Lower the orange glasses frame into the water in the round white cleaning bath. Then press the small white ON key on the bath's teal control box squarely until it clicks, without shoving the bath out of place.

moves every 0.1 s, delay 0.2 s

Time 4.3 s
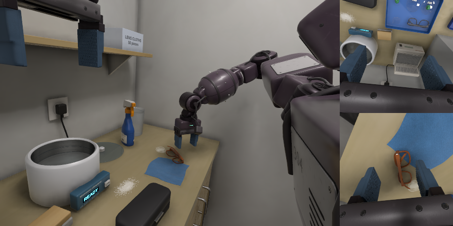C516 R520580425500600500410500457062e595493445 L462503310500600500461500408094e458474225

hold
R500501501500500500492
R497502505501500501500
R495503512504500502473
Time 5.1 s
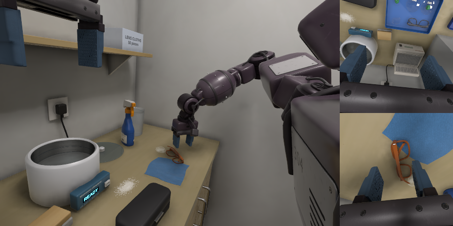C516 R517582432497600508409500458044e593494445 L462503310500600500461501408094e458474225

R494529515510500504500
R498526506e484505503
R500519501502500501500
R500511500
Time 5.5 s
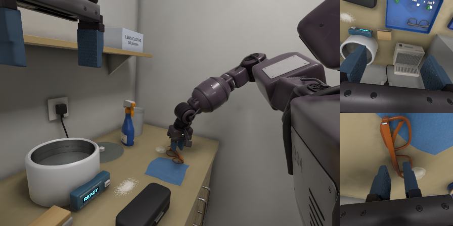C516 R513593441490597523409500459024e587497446 L462503310500600500461501408094e458474225

R500505500
hold
hold
R500501499500500500476
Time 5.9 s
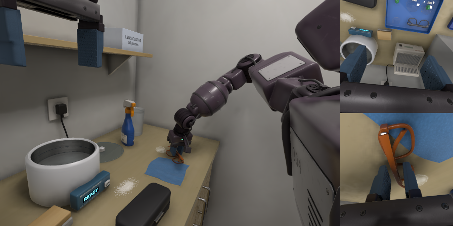C516 R513597441489597524409500459024e583498447 L462503310500600500461501408094e458474225

R500500500
hold
hold
hold
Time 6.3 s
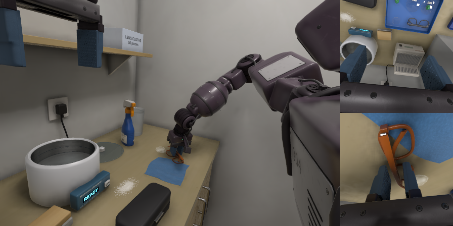C516 R513597441489597524409500459022e583498447 L462503310500600500461501408094e458474225

hold
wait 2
R500495500
R499487499
R495474497500499500500
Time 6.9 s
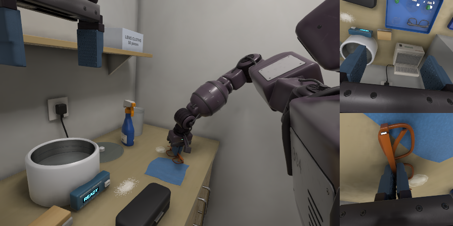C516 R513597441489597524409500459006e583498447 L462503310500600500461501408094e458474225

R490464494500497500500
R483457490500494500500
R476456485500492500500e495486496
R470458482500490500500
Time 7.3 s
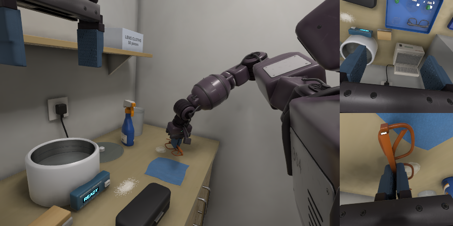C516 R510585439488597523410500456006e587496446 L462503310500600500461501408094e458474225

R467461480500490500500
R464467477500490499500
R459473475500490500500
R456482472500489500500e458489493
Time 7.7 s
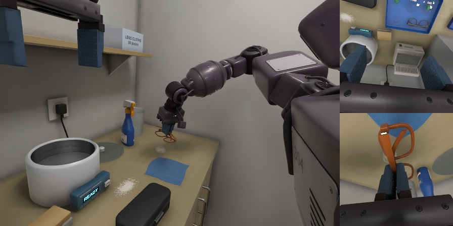C516 R498568431485597521417500444006e583490444 L462503310500600500461500408094e458474225

R455490471500489500500e453490490
R453496470500490500500
R453499471500491500500
R453500471500490501500
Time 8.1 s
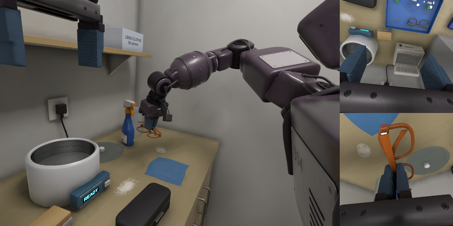C516 R481561419483597519426500432006e566486441 L462503310500600500461500408094e458474225

R453500470500490501500
R453500470500490501500e454500479
R453500470500490500500
R453500470500490500500
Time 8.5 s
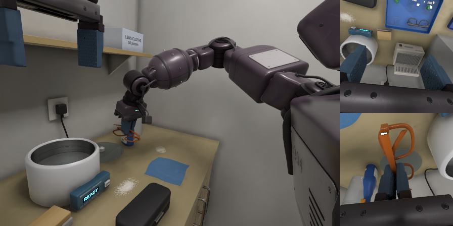C516 R461561406480597516436500423006e546486434 L462503310500600500461500408094e458474225

R453500470500491501500
R453500470501491501500
R454500470501490500500
R457499472500491500500
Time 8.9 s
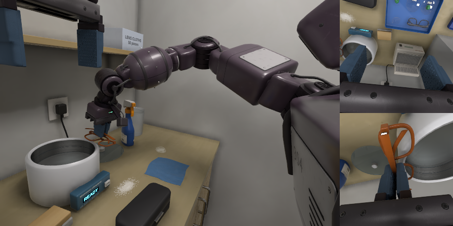C516 R442561392478597513448500415006e528488424 L462503310500600500461500408094e458474225

R462500476500492501500
R473500483500494501500e479506479
R483500490500496501500
R492499496
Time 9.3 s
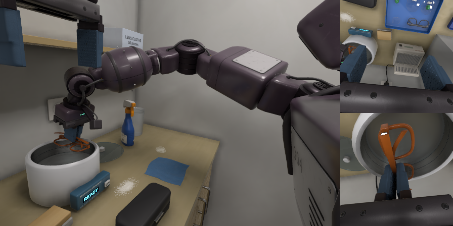C516 R426561380477597511459500409006e514494412 L462503310500600500461500408094e458474225

hold
R500500501
hold
hold
hold
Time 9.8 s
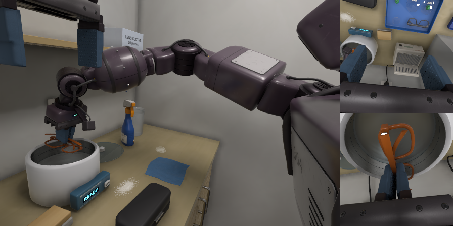C516 R423561378476597510461500408006e511494408 L462503310500600500461501408094e458474225

hold
R500500501
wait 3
R501505499
R501513498
R501525497
R501532497
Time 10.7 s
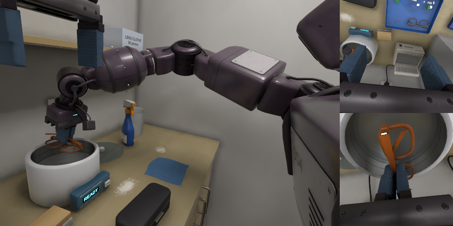C516 R423562379476597510461500408006e511495408 L462503310500600500461501408094e458474225

R501535498
R501532499
R501523500
R500514500
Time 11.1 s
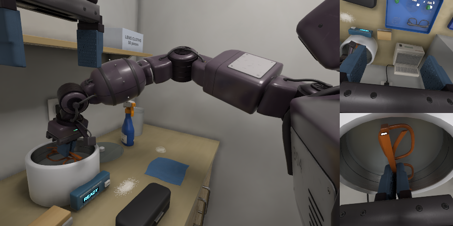C516 R423574378476597510460500408006e509501408 L462504310500600500461501408094e458474225

R500509500
R500507500
R500504500
hold
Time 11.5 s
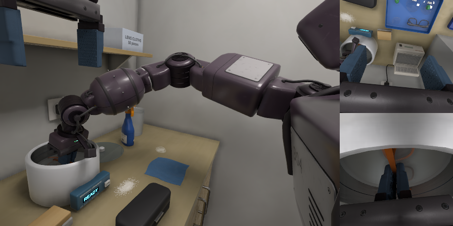C516 R424581378476597510460500408006e508505408 L462503310500600500461501408094e458474225

hold
R500501499500500499516
hold
hold
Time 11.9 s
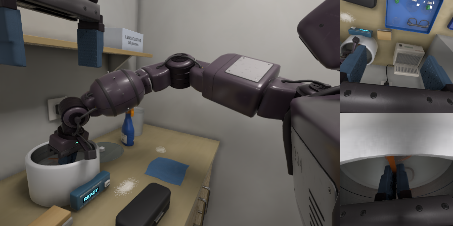C516 R423582378476597510460500408006e508505408 L462503310500600500461501408094e458474225

hold
R500500500
hold
hold
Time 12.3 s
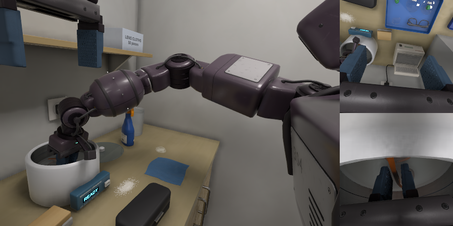C516 R424582378477597510460500408022e507506407 L462504310500600500461501408094e458474225

hold
hold
R500499500
hold
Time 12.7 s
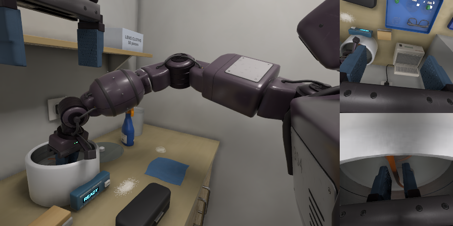C516 R424582378477597510460500408022e508506407 L462503310500600500461501408094e458474225

R500498500
R500498500
hold
R500498500
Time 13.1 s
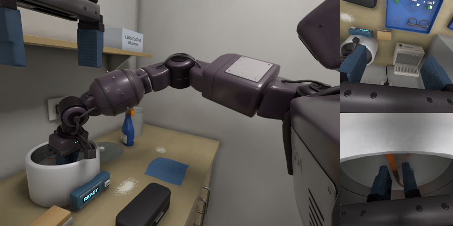C516 R424581378477597510460500408022e508505407 L462503310500600500461501408094e458474225

hold
hold
hold
hold
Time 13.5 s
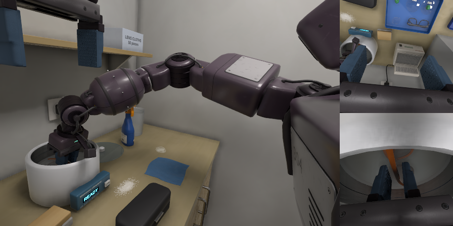C516 R424581378477597510460500408022e508505407 L462503310500600500461501408094e458474225

hold
hold
R500501499
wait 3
R500493500
R500484500
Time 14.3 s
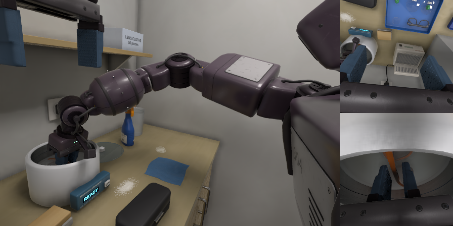C516 R424581377477597510460500408022e508505407 L462503310500600500461501408094e458474225

R502469500e506480501
R507461499500500500495e510474504
R522462496e518470511
R540475492500500499489e526472519
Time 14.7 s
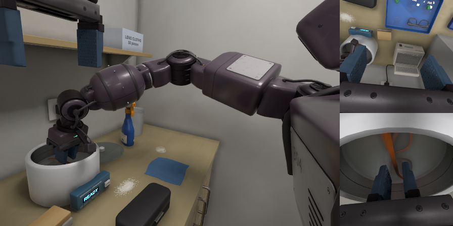C516 R424575377477597510461500408022e509501408 L462503310500600500461501408094e458474225

R552487490e529476522
R557496488499500499486e529480521
R558501488
R557504488499500499495
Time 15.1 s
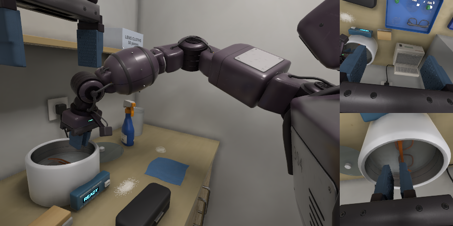C516 R438563375476597510461500408011e518490414 L462504310500600500461501408094e458474225

R552516490
R543531492
R526547496e496518505
R510554499e486525499
